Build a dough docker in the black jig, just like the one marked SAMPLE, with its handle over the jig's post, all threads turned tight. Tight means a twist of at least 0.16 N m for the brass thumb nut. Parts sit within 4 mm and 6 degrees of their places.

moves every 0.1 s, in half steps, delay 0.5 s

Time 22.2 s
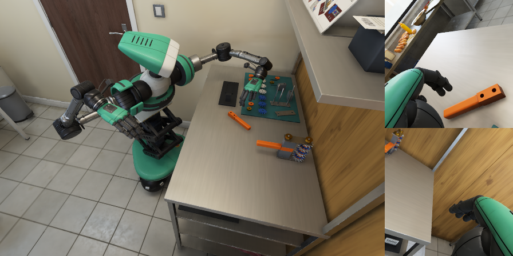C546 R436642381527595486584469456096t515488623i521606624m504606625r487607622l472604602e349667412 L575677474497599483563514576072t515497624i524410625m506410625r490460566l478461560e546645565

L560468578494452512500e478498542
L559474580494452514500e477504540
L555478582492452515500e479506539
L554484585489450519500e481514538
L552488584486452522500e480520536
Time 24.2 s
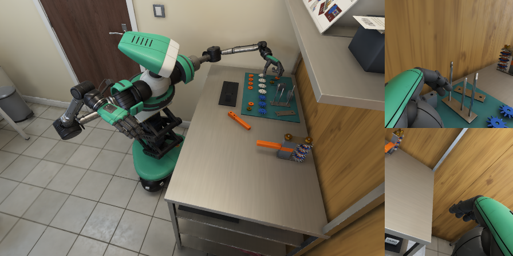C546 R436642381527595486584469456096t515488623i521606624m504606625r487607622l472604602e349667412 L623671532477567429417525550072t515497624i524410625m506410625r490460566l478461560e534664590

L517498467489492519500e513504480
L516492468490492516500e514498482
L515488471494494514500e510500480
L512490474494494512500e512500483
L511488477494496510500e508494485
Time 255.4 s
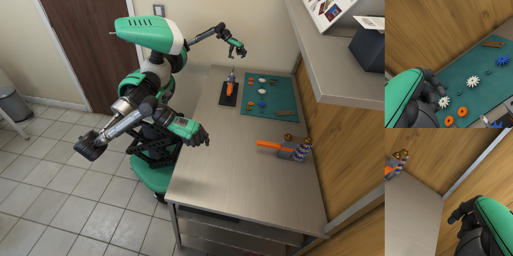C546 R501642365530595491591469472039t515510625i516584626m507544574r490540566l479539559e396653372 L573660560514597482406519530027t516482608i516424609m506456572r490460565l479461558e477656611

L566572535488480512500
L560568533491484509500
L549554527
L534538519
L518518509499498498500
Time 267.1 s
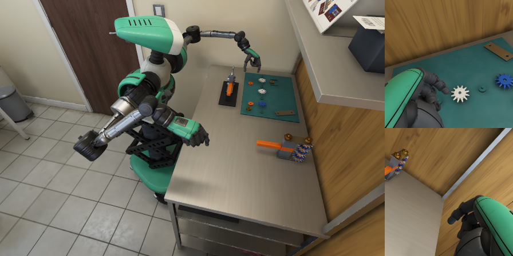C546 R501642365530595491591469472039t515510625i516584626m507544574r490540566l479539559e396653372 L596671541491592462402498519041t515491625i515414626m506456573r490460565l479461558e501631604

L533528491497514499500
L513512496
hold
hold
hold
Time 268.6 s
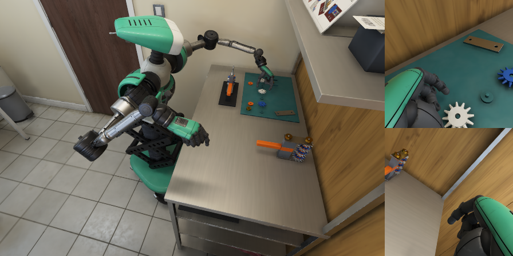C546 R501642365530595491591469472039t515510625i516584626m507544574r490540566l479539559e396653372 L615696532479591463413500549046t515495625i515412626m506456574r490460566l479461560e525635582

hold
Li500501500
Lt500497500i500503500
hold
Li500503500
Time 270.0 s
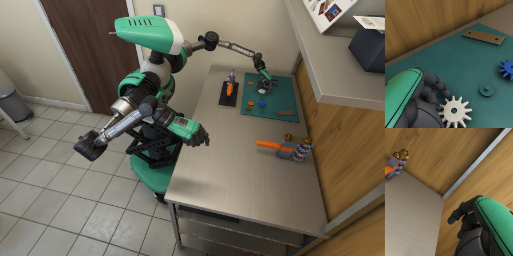C546 R501642365530595491591469472039t515510625i516584626m507544574r490540566l479539559e396653372 L615700531479591463413500549038t515491625i515419626m506456574r490460566l479461560e525636582

Lt500496500i500505499m500500499r500500499l500500499
Lt500493499i500508498m500500497r500500497l501500497
hold
Lt500491499i500509498m500500497r500500497l501499497
Lm500500497r500500497l501500497
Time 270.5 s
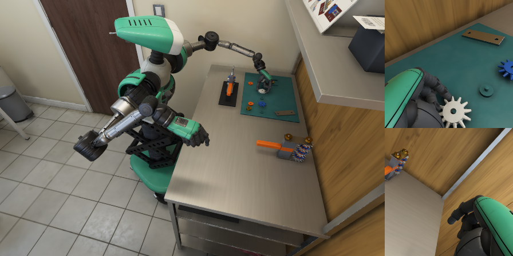C546 R501642365530595491591469472039t515510625i516584626m507544574r490540566l479539559e396653372 L615700531479591463413500549032t515488625i515426626m506456574r490460566l479461560e525636582

Li501508499m500500497
L498496501m500500497r500500497l500500498
L496488502
L493476503t500492499i501509498m500500497r500499497l500499498
L479460512
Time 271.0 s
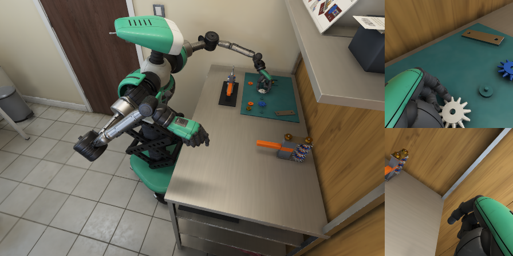C546 R501642365530595491591469472039t515510625i516584626m507544574r490540566l479539559e396653372 L615700531479591463413500549029t515486624i515428625m506456570r490460562l479461556e525636582

L463448520
L450434529i501509499m500499498r499499499l500499499
L441428533500498500500
L436426538500494500500
L434426539500488500500t500491499r500499499
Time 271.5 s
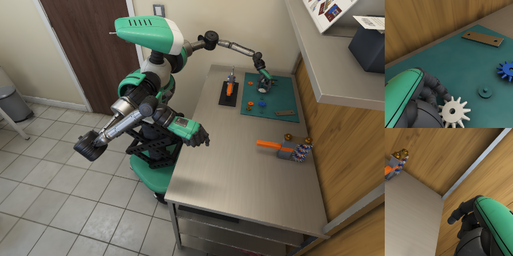C546 R501642365530595491591469472039t515510625i516584626m507544574r490540566l479539559e396653372 L614697532479591463413500549028t515485624i515428625m506456566r490459558l479460553e523633584

L431430540501480502500
L427434542501472502500
L427436542501468502500
L427438542499466503500
L428440544499466503500
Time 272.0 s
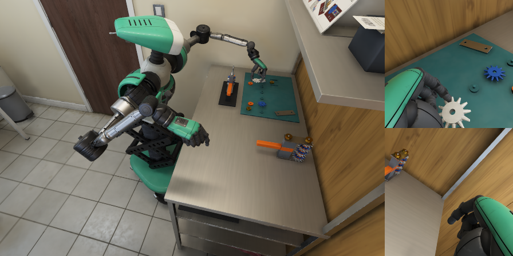C546 R501642365530595491591469472039t515510625i516584626m507544574r490540566l479539559e396653372 L600680540481591462411500545029t515486624i515429625m506455564r490458557l478459552e506630600

L428442544501466502500
L428456544501468502500
L430476543501472502500
L445502533501484502500
L464518522501494502500
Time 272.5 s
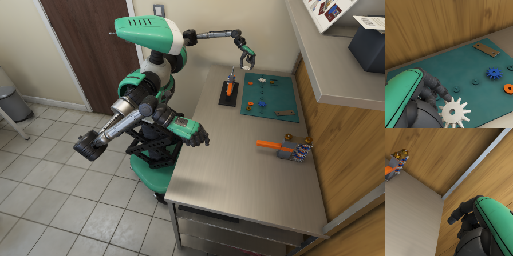C546 R501642365530595491591469472039t515510625i516584626m507544574r490540566l479539559e396653372 L582663550492591458402501519029t515486624i515429626m506455564r490458557l478459552e486647610

L481518511
L494508505
hold
L500498500501500502500
hold
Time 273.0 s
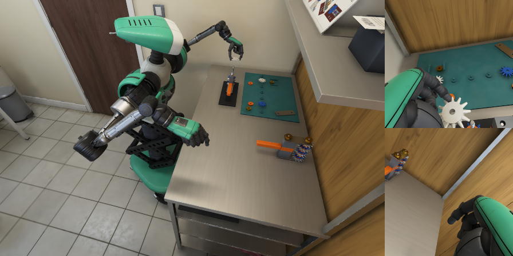C546 R501642365530595491591469472039t515510625i516584626m507544574r490540566l479539559e396653372 L566656560502590457400501497029t515486624i515429626m506455564r490458557l478459552e474661610

hold
L501504484504500498500
L501508466507500497500
L501508457510500497500
L501508460510500497500
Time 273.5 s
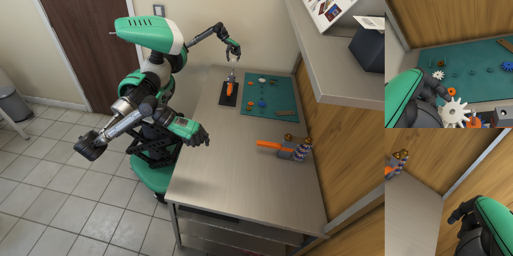C546 R501642365530595491591469472039t515510625i516584626m507544574r490540566l479539559e396653372 L564657561501591458400500497029t515486624i515429626m506455564r490458557l478459552e474662610

L500510473505500497500
L501510488
L499510498
L498510501
L500512500
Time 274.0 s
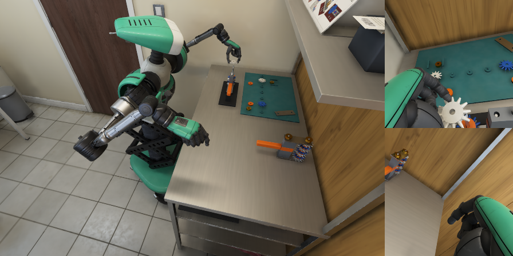C546 R501642365530595491591469472039t515510625i516584626m507544574r490540566l479539559e396653372 L564659554503593463400502497029t515486624i515429626m506455564r490458557l478459552e476659610

L500512500
L500508500
hold
hold
hold
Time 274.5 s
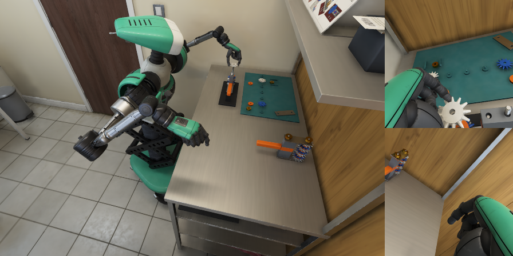C546 R501642365530595491591469472039t515510625i516584626m507544574r490540566l479539559e396653372 L564662552504593464400503497029t515486624i515429626m506455564r490458557l478459552e475660610

L501518502
L499540503
L499560503e472516498
L499566503
L501556502502500499500
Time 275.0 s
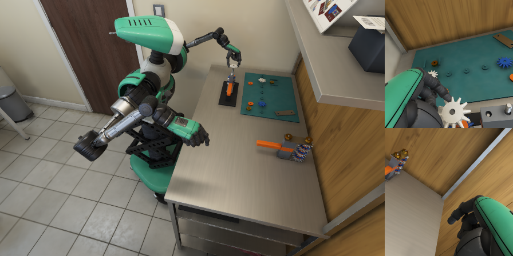C546 R501642365530595491591469472039t515510625i516584626m507544574r490540566l479539559e396653372 L564663552504593464400503497029t515486624i515429626m506455564r490458557l478459552e475660610

L501538502
L500518500
L498506501
hold
hold
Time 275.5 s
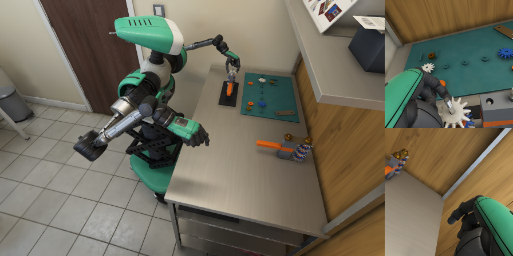C546 R501642365530595491591469472039t515510625i516584626m507544574r490540566l479539559e396653372 L564677552504593464400503497029t515486624i515429626m506455564r490458557l478459552e469664609

hold
Lt500494500i500503500
Lt500505502i500490502m500501503r500500501
Lt500513502i499474501m500501507r500502503l500500502
L501500502t500520500i500470498m500502508r500501506l500501503
Lt500520498m500500507r500501504l501502506
Lt500514497i501490497r500500503
Lm500499502r500500502l500501504
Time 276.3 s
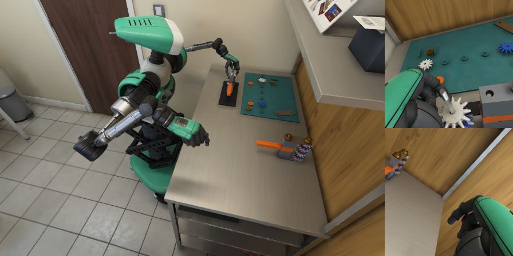C546 R501642365530595491591469472039t515510625i516584626m507544574r490540566l479539559e396653372 L564680552504593465400503497029t515486624i515428626m506455564r490458557l478459552e468665609

Lm500500501r500500502l500500502
L500496500r500500502
L500480500r500500502
L499458498r500500502l500500501
L501432493500498500500
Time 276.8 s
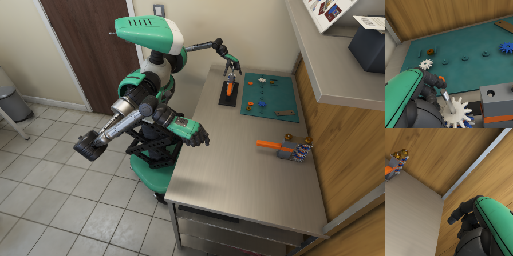C546 R501642365530595491591469472039t515510625i516584626m507544574r490540566l479539559e396653372 L564680552504593465400503497069t515510624i515397625m506456573r490459562l479461558e468665609

L507412483500494500500t500493502i500503501
L517410461501488502500t500487501i500508500
L526420439502482504500t500485500i500512500
L533444417504476503500t500489497i500510496
L538466404503472501500t500492493i500510489
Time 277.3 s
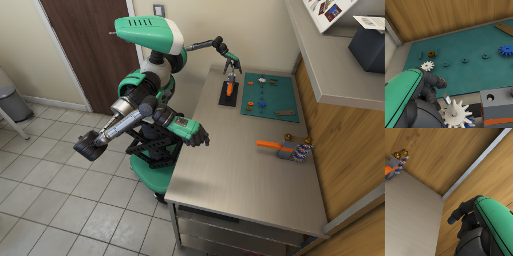C546 R501642365530595491591469472039t515510625i516584626m507544574r490540566l479539559e396653372 L564674552504593465400503497070t515512623i516397625m506457574r490459566l478461560e471663610

L542486398501468502500t500489486i500512483
L542498398502468504500t501490485i501510486e588376438
L542516399502468504500t500496491i500503493e587396422
L540534403501470502500t500498496i500499500e582420412
L534558419501476502500t500497499i500502499m500500499r500500499l501500499e571452417
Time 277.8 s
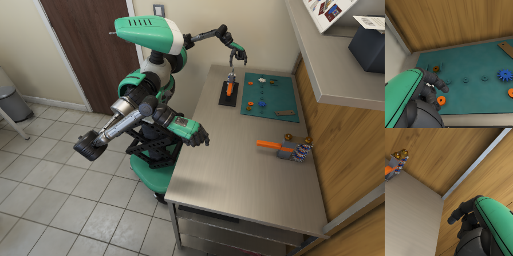C546 R501642365530595491591469472039t515510625i516584626m507544574r490540566l479539559e396653372 L571655538508594467402502482046t515495623i516412623m506457574r490459566l478461560e492638609

L526580439501480502500t500498499i500502500m500500501r500501500l501500500
L517596461500486500500t500499500i500501500m500499500
L508606480t500495498i500504499m500500498r500500498l500500498
L504606494t500499499i500500499m500500499r500499500l499500500
L502600499498498501500m500500501r500500501l500500501
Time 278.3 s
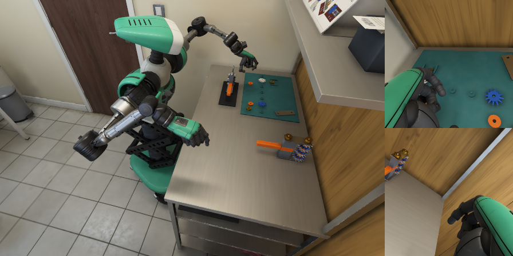C546 R501642365530595491591469472039t515510625i516584626m507544574r490540566l479539559e396653372 L582659512514595472410501456030t516485608i516422608m506457574r490459566l478461560e513614589

L500578500l500500501
L500556500m500500501
L498528501
hold
hold
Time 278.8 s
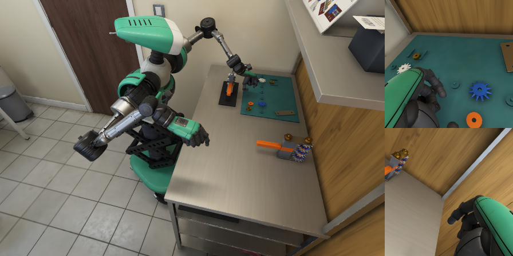C546 R501642365530595491591469472039t515510625i516584626m507544574r490540566l479539559e396653372 L585685505516595474414500449025t516481606i516425607m506456573r490460565l478461559e522617580

hold
hold
hold
L506510490500494500500
L513520480500488500500
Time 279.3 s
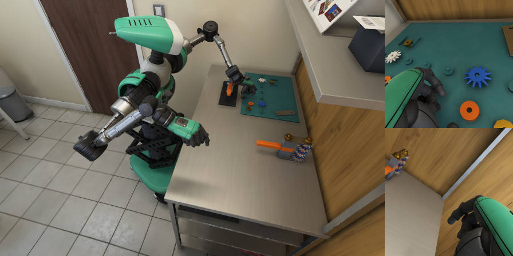C546 R501642365530595491591469472039t515510625i516584626m507544574r490540566l479539559e396653372 L585695505516595473414500448027t516482606i516424607m506456574r490460566l478461560e524619579

L516530470502482499500e533512449
L516534470502482499500
L510534480500488500500
L505528491500494500500
L501516497
hold
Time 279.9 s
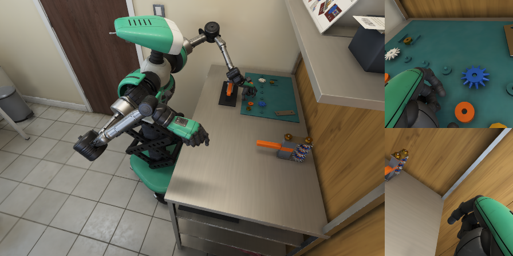C546 R501642365530595491591469472039t515510625i516584626m507544574r490540566l479539559e396653372 L587698501518595475419500442027t516482606i516424607m506456574r490460566l478461560e528620572

hold
Lt500498500i500502501
Lt501496500i501504501
hold
Lt501497500i501505500
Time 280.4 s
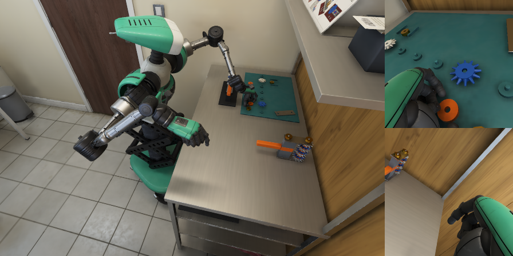C546 R501642365530595491591469472039t515510625i516584626m507544574r490540566l479539559e396653372 L589704498519595476422500437026t516482606i516424607m506456574r490460566l478461560e531622566

Lt500498500i500505500
Li500505500
Lt499504500i500505500
Li500505500
Li500505500
Li501505500
Li501505500
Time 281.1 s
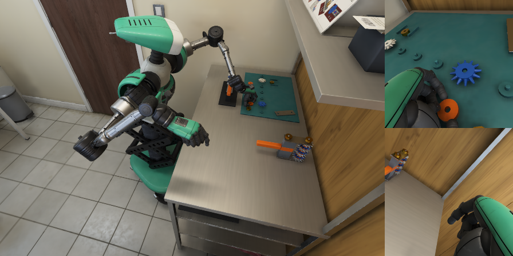C546 R501642365530595491591469472039t515510625i516584626m507544574r490540566l479539559e396653372 L589704498519595476422500437018t517477606i517431607m506456574r490460566l478461560e531623566

Li500501500
Lt500497500i500501499m500500498r500499498l500500499
Lt500495499i500502498m500500497r500500497l501500497
Lm500500497r500500497
Li501504499m500500497r500500497l501499497
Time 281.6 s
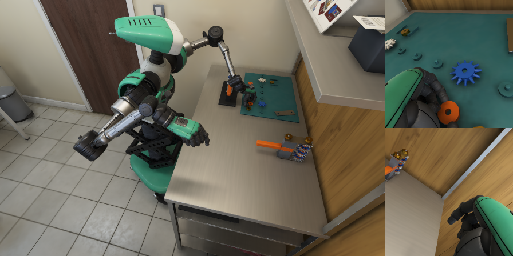C546 R501642365530595491591469472039t515510625i516584626m507544574r490540566l479539559e396653372 L589704498519595476422500437019t516481606i518438608m506456574r490460566l478461560e531623566

Lt500499500i501504499m500500497r500500497
Lm500500497l500499498
Lr500499498
L501498502
L497486508
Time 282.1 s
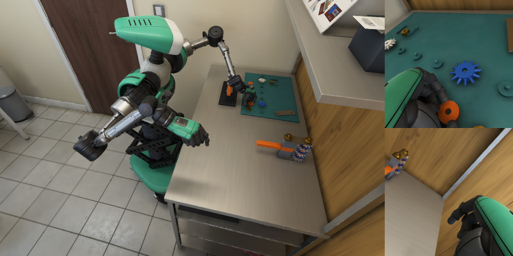C546 R501642365530595491591469472039t515510625i516584626m507544574r490540566l479539559e396653372 L589704498519595476422500437017t517478606i518437608m506456571r490460563l479461557e531623566

L493470517
L483452533
L474436548
L471426559
L469422564
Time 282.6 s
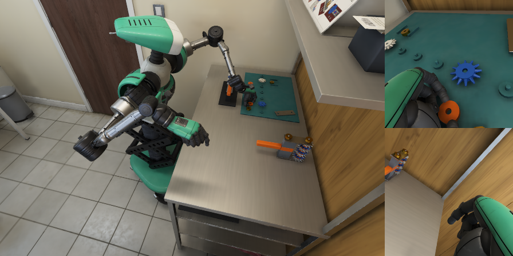C546 R501642365530595491591469472039t515510625i516584626m507544574r490540566l479539559e396653372 L589703499519595476422500437017t517478607i518437608m506456568r490459560l479460555e531622567

L469420564500500500500
L467418565i500505498
L467418565t500498499m500500499l500500499
L468420567m500500498r499499499
L467424569500502500500i501505498m500499498r499499498l500499498
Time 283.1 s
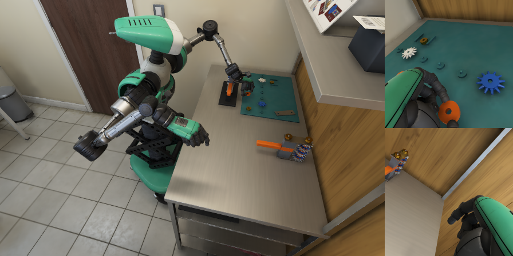C546 R501642365530595491591469472039t515510625i516584626m507544574r490540566l479539559e396653372 L583687512520595476422500437017t517478607i518437608m506456568r490459560l479460555e520618583

L466430572500506500500m500499498
L461442581500510500500t499498499
L459458589503512501500m500500499r500499499
L459480591503514501500
L461500585500514500500e427612520
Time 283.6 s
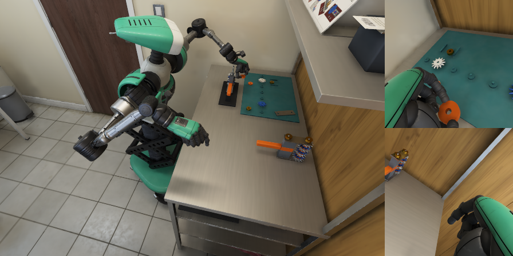C546 R501642365530595491591469472039t515510625i516584626m507544574r490540566l479539559e396653372 L574666529520595476422500437017t517478607i518437608m506456566r490458559l478459554e504623600

L470518566500508500500e439588507
L481526543
L492518520
Lt500499499i501504498
Lt499500499m500500501r500501501l500501501
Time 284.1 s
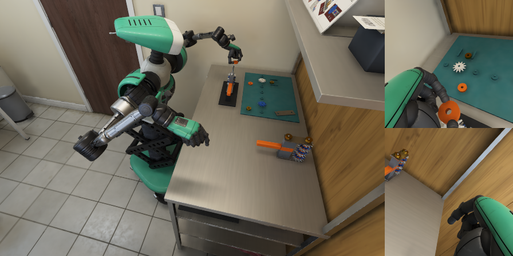C546 R501642365530595491591469472039t515510625i516584626m507544574r490540566l479539559e396653372 L564657550517595473416500446017t517478607i518437608m506455565r490457558l478459553e485649610

Lm500501502r500501502
L502500499l501501502
L512502488m500500502
L522506476
L520508477
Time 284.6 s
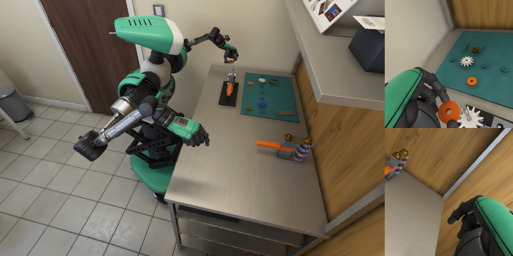C546 R501642365530595491591469472039t515510625i516584626m507544574r490540566l479539559e396653372 L561661556517595474415500447017t517478607i518437608m506455565r490458558l478459553e479657610

L513510485
L505510493
L502512499
L500514500
L500514500
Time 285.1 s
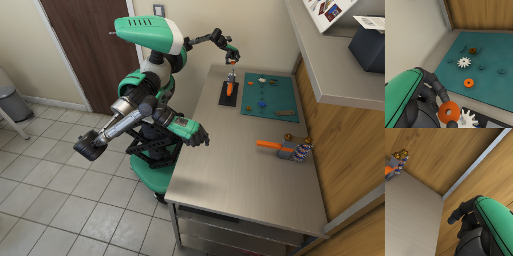C546 R501642365530595491591469472039t515510625i516584626m507544574r490540566l479539559e396653372 L564662552517595474415500447017t516479606i518437608m506456568r490458560l479460554e482652611

L500510500
hold
hold
hold
L500514500
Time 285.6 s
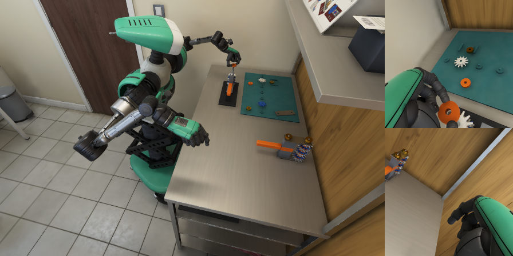C546 R501642365530595491591469472039t515510625i516584626m507544574r490540566l479539559e396653372 L565666551517595474415500447017t516479606i518437608m506456568r490458560l479460554e482653611

L500532500t501498500r500500501
L500550500
L499556503
L499548503
L500532500
L500516500
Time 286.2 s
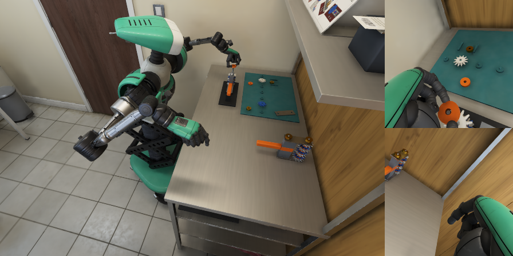C546 R501642365530595491591469472039t515510625i516584626m507544574r490540566l479539559e396653372 L565668551517595474415500447017t516479606i518437608m506456568r490458560l479460554e481654611

L500504500
hold
hold
hold
Lt499499499i500503499
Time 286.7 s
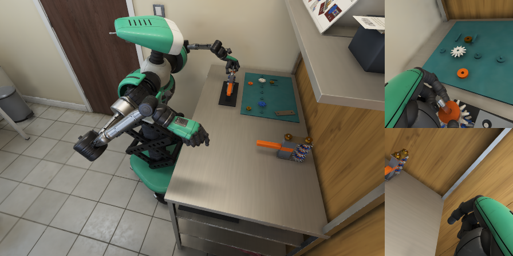C546 R501642365530595491591469472039t515510625i516584626m507544574r490540566l479539559e396653372 L565680552517595474415500447017t517479607i518437608m506456568r490458561l479460555e477658610

Lt500501502i499499505m500500501
Lt502508512i497485515m500501502
Lt497520517i496468516m500501504r500500502l500500502
Lt498529513i497462509m500500505l500501503
Lt498524505i501475501m500500504r500500502l500501504
Lt500514499i502490498m500500503r500500502
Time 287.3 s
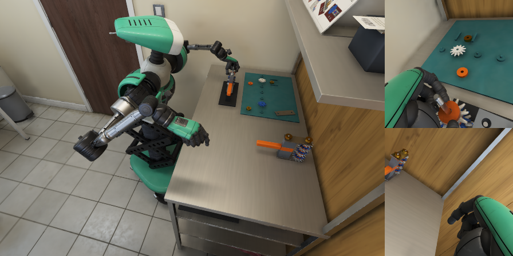C546 R501642365530595491591469472039t515510625i516584626m507544574r490540566l479539559e396653372 L565680552517595474415500447018t517479607i518437610m506456568r490458561l479460555e477658610

Li501497499r500500502
hold
Lr500501501
Lr500501501
hold
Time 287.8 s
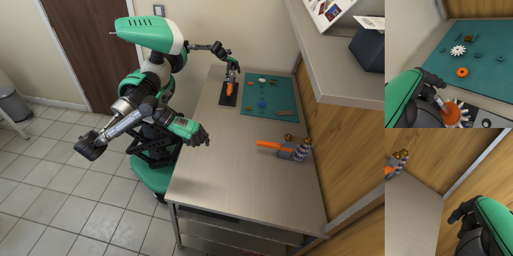C546 R501642365530595491591469472039t515510625i516584626m507544574r490540566l479539559e396653372 L565680552517595474415500447069t516510624i515396624m506457574r490458563l478461559e477658610

Lr500501501
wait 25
L500480500
L500458500
L503430496
L506412490500498500500t500498501i500509502
L517406472498494501500t499492501i500514502
L530416452497488499500t499488501i500515501
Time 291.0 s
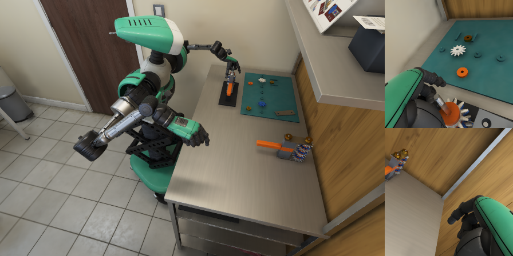C546 R501642365530595491591469472039t515510625i516584626m507544574r490540566l479539559e396653372 L565679552517595474415500447071t516512623i515394624m506457575r490460566l478461559e478658610

L547444433496482497500t500487501i500505500
L556476419496478497500i500504500e577372452
L559504411496476497500e580388435
L560522409494476496500t500498498
L562528412494474496500t500501500i500505500m500500499r500500499
